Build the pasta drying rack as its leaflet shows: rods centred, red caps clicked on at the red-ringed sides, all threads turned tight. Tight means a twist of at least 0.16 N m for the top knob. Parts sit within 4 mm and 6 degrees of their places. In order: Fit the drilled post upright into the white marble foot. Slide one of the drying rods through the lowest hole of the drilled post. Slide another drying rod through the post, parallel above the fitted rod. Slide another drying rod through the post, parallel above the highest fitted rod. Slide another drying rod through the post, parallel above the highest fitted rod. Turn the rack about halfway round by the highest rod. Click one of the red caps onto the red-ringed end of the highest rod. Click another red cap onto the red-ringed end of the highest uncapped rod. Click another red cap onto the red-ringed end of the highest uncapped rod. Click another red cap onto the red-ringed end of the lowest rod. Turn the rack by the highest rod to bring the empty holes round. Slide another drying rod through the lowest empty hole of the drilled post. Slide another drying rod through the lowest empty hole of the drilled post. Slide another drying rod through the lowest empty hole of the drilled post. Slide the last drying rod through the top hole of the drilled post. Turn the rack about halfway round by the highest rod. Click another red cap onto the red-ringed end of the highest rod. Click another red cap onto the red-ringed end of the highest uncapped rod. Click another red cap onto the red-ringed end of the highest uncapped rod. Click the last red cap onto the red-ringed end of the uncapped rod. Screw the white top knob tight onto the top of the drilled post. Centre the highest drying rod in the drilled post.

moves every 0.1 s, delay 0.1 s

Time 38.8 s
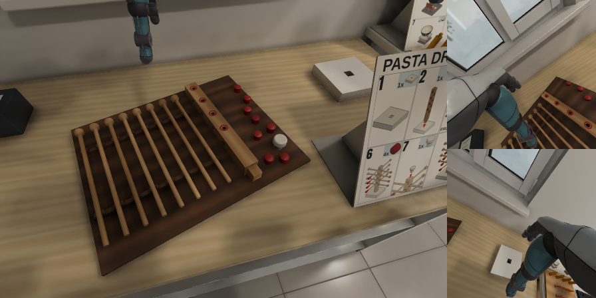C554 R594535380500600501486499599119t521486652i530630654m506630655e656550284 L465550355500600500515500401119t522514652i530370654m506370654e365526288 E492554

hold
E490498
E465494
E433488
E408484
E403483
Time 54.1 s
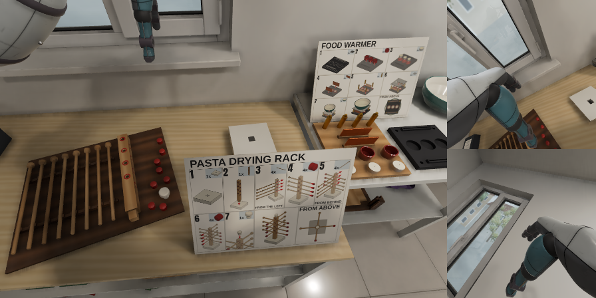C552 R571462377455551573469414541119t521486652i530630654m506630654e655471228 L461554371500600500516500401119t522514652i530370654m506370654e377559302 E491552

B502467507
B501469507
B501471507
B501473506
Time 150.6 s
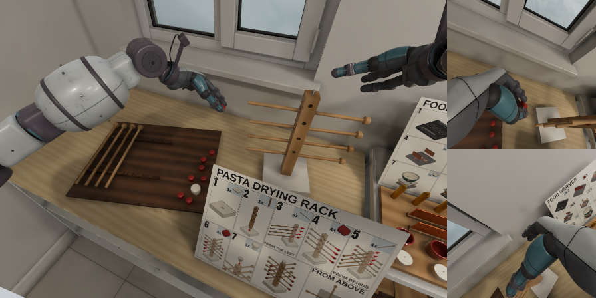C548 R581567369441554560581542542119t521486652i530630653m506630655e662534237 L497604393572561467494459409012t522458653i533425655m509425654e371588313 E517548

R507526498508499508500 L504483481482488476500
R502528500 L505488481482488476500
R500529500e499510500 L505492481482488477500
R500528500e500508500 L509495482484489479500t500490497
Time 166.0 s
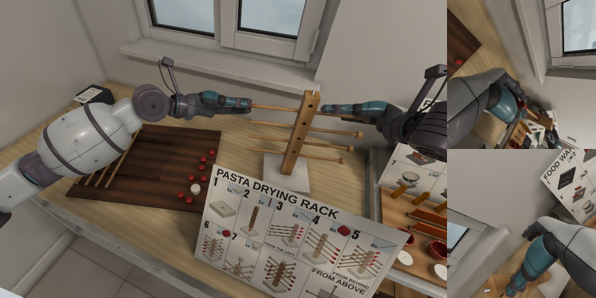C548 R580591368434538565574546549119t521486652i530630653m506630654e663550230 L515594377599494484485429431012t520458653i534425655m508425655e369604298 E517548

Lt501501500i500499500m501500500
Lm500499500
Lt500501500i500499500
Lt500501500i500499500m500498500
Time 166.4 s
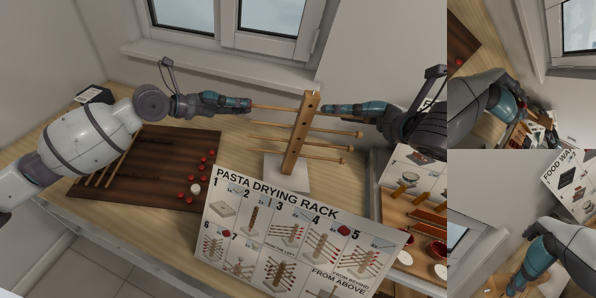C548 R580591368434538565574546549119t521486652i530630653m506630654e663550230 L515594377599494484485429431015t520460653i534424655m509424655e369604298 E517548

Lt500504500i500496500m500496500
Lm500495500
Lm500497500
Lt501501500m500500499
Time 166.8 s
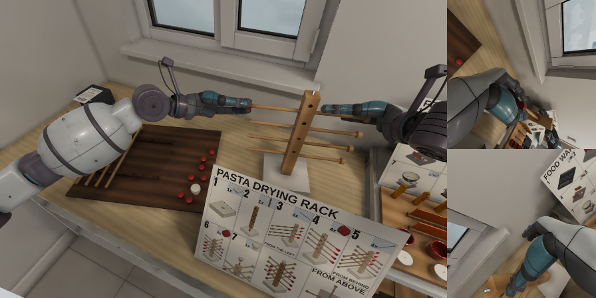C548 R580591368434538565574546549119t521486652i530630653m506630654e663550230 L515594377599494484485429431021t520463653i534421655m509420655e369604298 E517548

L499500500m500501500
L494500501i500501500
L489500502500500501500
L487498503501502504500
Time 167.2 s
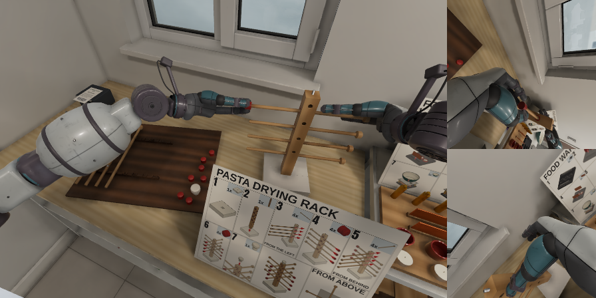C548 R580591368434538565574546549119t521486652i530630653m506630654e663550230 L514594377599494484485429431023t521463653i534420655m509420655e369604298 E517548

L490497503501503506500
L495497503501502505500
hold
L500500500
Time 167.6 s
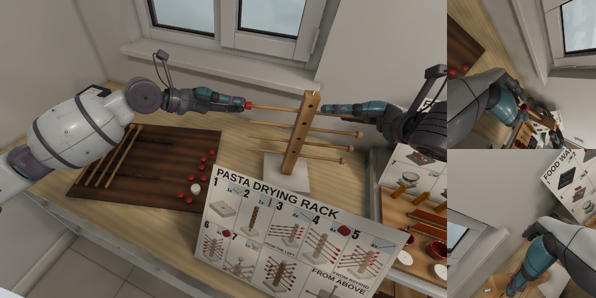C548 R580591368434538565574546549119t521486652i530630653m506630654e663550230 L510593378598500482487429430022t521464653i534421655m509420655e366600299 E517548

Lt500498500i500503500m500502500
Lt500495500i500506500m500505500
Li500506500m500505500
Lt500495500i500507500m500505500
